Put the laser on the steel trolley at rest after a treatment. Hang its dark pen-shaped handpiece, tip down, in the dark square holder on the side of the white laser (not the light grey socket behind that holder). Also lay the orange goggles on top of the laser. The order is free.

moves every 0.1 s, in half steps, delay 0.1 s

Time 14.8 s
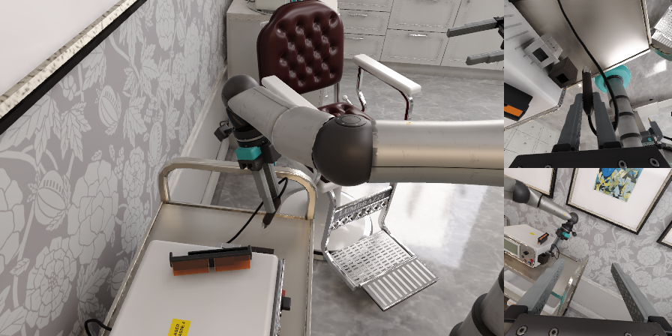C539 R606584454402517488484475596080e690634444 L513646397530591469564505576016e532579359

L481492447481558482500
L481494450484556484500
L484494457487550484500e502492511
L489496468491536489500e499488509
L494498481495522494500
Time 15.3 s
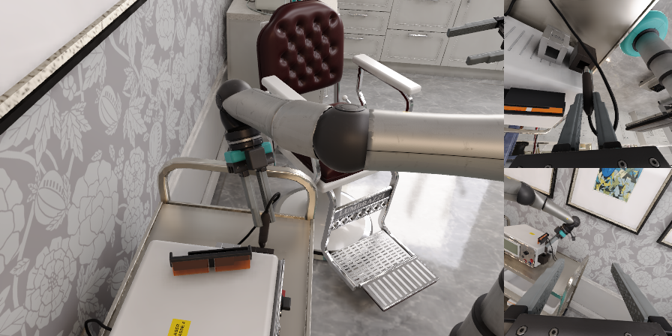C539 R606584454402517488484475596080e690634444 L509644385523581445592501539016e532578364

L497500490497510498500
hold
hold
hold
L500508500
L498520499
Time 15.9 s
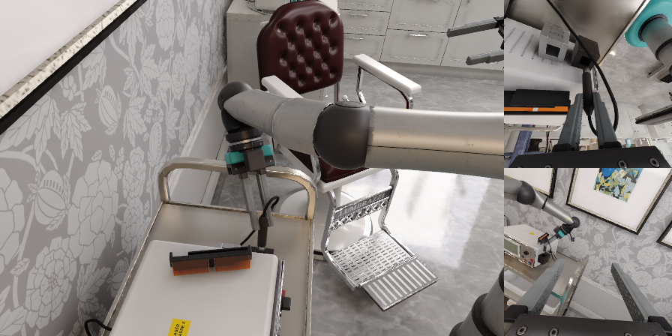C539 R606584454402517488484475596080e690634444 L508645384521580443594500535016e532578364

L498530499
L500536500
L500538500
L499538502
L497536500
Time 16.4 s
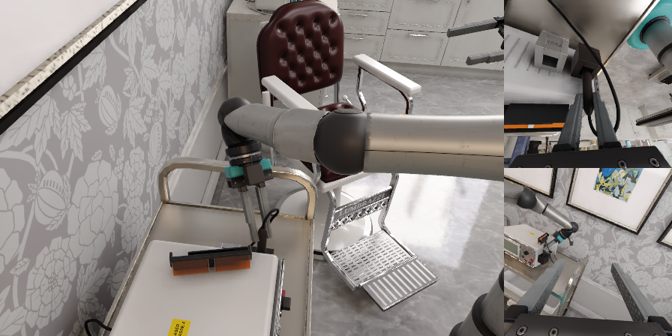C539 R606584454402517488484475596080e690634444 L508654384521580443594500535016e533583367

L498532499
L500526500
L500518500
L500510500
hold
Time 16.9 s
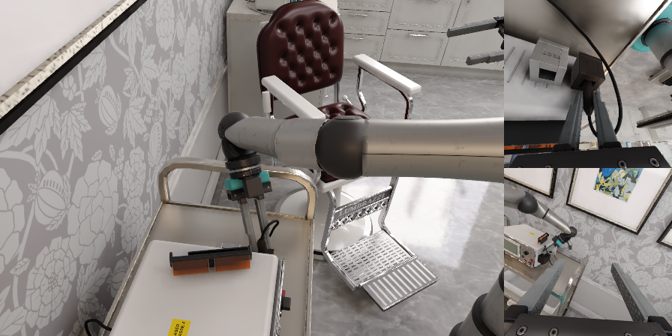C539 R606584454402517488484475596080e690634444 L508661383521580443594500535016e534587369

hold
L500500500500502500512
hold
L500500500500500500500
hold
